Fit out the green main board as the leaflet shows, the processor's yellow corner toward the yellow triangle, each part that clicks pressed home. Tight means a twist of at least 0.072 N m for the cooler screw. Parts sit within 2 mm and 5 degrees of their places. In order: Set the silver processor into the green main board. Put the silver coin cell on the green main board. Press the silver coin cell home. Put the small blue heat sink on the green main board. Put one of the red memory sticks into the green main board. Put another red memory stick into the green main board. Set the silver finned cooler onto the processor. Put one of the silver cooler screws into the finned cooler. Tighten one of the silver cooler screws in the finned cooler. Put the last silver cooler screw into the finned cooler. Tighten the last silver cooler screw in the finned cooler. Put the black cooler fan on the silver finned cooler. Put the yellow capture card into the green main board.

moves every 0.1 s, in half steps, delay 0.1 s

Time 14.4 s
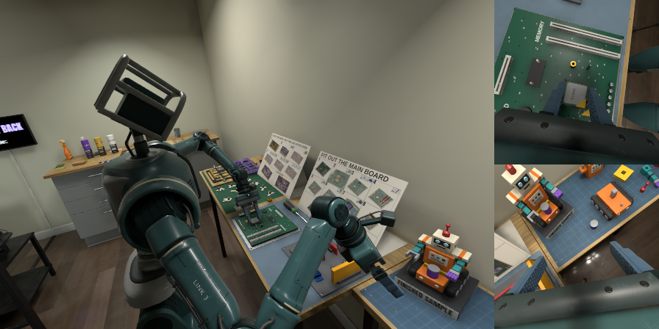C521 R568621352557582496493499400110e486616316 L490658470520584450407500463039e431575542

hold
hold
L500502500500500500510
hold
hold
hold
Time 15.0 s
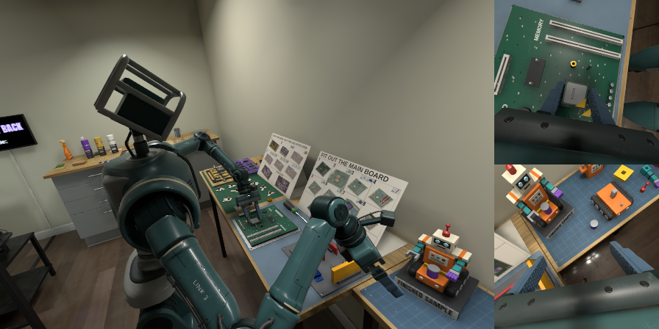C521 R568621352557582496493499400110e486616316 L490658470519584450407499464048e431575542

L500492500
L500478500
L500468500
L500464500
L500472500
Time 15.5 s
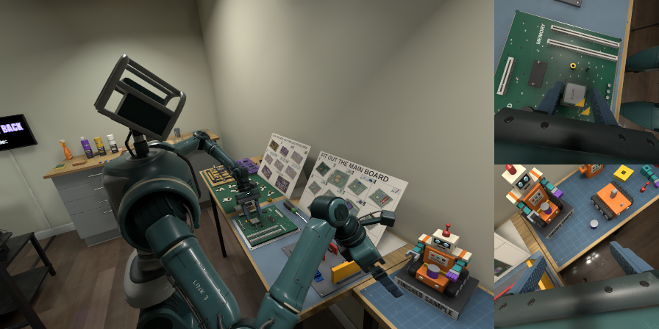C521 R568621352557582496493499400110e486616316 L490653470519585450407500463049e430573543

hold
hold
hold
L513486483500488500480e516480494
L529472462498476499500
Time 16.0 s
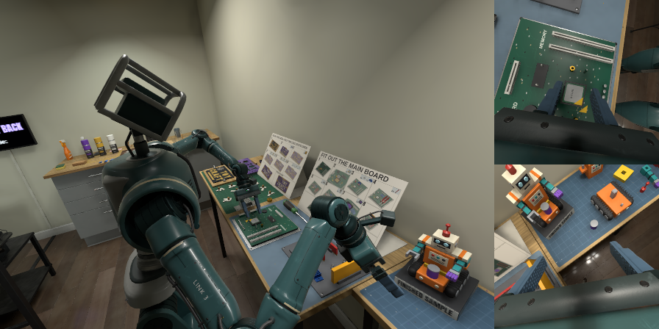C521 R568621352557582496493499400110e486616316 L490651470519585450407499463049e429572543

L543472443499470498500
L551480429499470498500
L557482420498472499500
L560488417496474499500e579500445
L558492417497476497500
